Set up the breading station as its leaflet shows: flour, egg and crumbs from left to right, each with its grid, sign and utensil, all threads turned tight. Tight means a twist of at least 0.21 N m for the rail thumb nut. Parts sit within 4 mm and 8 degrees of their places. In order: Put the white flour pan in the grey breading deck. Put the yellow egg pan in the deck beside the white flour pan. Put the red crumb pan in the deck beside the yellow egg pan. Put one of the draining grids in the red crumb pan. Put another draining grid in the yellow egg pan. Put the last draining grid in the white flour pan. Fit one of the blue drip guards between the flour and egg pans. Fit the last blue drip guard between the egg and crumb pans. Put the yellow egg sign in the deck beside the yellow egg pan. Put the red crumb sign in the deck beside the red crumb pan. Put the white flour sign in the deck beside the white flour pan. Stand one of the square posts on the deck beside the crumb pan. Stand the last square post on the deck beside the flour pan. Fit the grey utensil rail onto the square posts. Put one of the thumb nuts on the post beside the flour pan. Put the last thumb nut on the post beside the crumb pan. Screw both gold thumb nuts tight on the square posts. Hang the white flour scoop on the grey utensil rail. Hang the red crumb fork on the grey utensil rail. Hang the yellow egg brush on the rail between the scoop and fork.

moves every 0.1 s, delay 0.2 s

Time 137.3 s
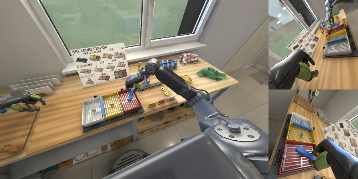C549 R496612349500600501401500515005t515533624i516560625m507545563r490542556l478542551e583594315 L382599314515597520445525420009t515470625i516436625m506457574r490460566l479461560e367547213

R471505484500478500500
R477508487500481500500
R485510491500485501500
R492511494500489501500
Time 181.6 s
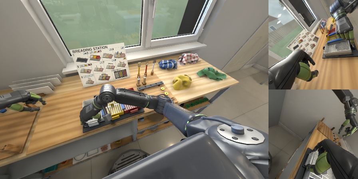C549 R444621303490599497406490467030t515515624i515575625m506545563r490543556l478542551e540603316 L382599314515597520445525420009t515470625i516436625m506457574r490460566l479461560e368547213

R503503500
R504501501
R503500500501500499500
R500502499502500495500
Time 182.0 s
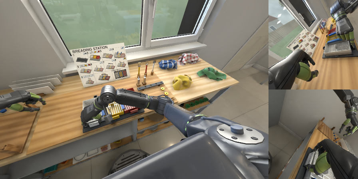C549 R445623303490599497406490467030t515515624i515575625m506545563r490543556l478542551e541604315 L382599314515597520445525420009t515470625i516436625m506457574r490460566l479461560e368547213

R499504499503500493500
R499504498502500494500
R499503499502500496500
R500503499
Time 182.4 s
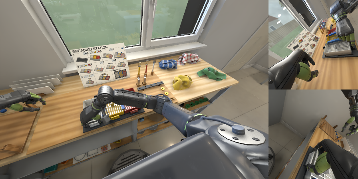C549 R444624303497600500406497467029t515516624i515575625m506545563r490543556l478542551e539602316 L382599314515597520445525420009t515470625i516436625m506457574r490460566l479461560e368547213

R501502499
R501501499
hold
hold
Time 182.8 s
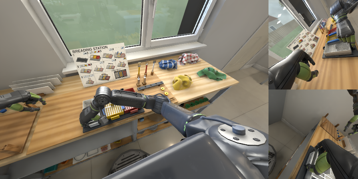C549 R444625302500600501406500467029t515516624i515575625m506545563r490543556l478542551e537602316 L382599314515597520445525420009t515470625i516436625m506457574r490460566l479461560e368547213

Rt500514498i502485497
Rt500505499i501494499
Rt500499500i500501500
Rt501497500i500503500
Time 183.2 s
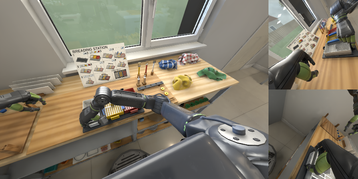C549 R444626302500600501406500467030t514516624i515575625m506545563r490543556l478542551e537602316 L382599314515597520445525420009t515470625i516436625m506457574r490460566l479461560e368547213

Rt501495500i500504500
Rt500490500i500511500m500499505r500499502l500499501
Rt500494500i500509500m500499506r500498506l501498505
Ri500505500m500500506r500499504l500499504
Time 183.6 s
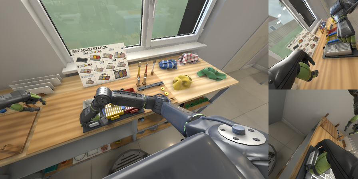C549 R444626302500600501406500467036t515511624i515580625m506545563r490543556l478542551e537602316 L382599314515597520445525420009t515470625i516436625m506457574r490460566l479461560e368547213

Rm500500506r500497504l500500504
Rm500500505r500498504l501499504
Rl501499504
hold
